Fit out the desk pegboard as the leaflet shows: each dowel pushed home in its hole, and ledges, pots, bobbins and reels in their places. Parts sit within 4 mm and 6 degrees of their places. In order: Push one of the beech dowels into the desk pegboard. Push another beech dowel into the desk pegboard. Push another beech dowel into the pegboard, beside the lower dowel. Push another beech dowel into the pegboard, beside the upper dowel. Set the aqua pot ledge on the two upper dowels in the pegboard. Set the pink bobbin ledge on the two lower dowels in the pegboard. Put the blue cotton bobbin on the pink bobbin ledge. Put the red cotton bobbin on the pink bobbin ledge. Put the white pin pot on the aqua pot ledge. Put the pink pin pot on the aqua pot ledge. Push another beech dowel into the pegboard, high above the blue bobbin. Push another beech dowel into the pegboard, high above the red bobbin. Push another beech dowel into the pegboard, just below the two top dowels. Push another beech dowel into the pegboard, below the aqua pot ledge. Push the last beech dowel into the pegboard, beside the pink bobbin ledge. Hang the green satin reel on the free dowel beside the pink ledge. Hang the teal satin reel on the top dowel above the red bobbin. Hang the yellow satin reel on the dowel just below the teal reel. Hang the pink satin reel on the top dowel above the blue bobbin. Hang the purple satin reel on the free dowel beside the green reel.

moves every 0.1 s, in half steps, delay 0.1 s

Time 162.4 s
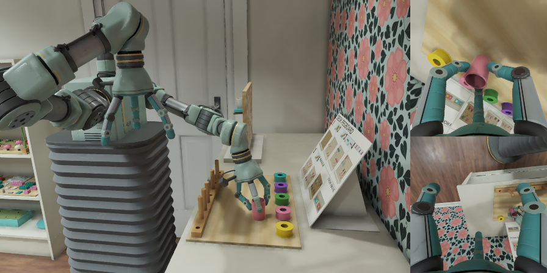C515 R458544428500600500572500569142t500418647i571541647m429541647e403517400 L534618474527595485417531547036t500526646i523487646m477487645e500567551

L498478501
L498458508
L497438523
L497424546
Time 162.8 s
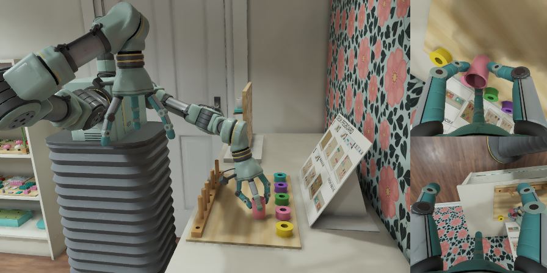C515 R458544428500600500572500569142t500418647i571541647m429541647e403517400 L534616474527595485417531547036t500526646i523487646m477487645e500565551

L498418574
L497416600
L496418617500498500500
L492418626
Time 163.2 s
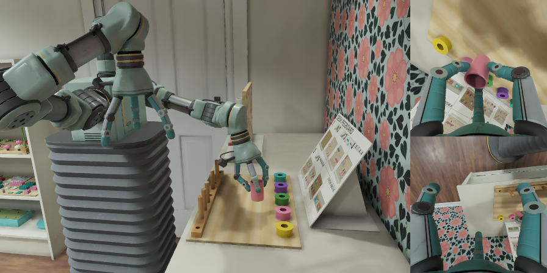C515 R458544428500600500572500569142t500418647i571541647m429541647e403517400 L534604483527595485418531547036t500526646i523487646m477487645e506561561

L490420630
L488420631
L486420632501498502500e523444619
L486422632
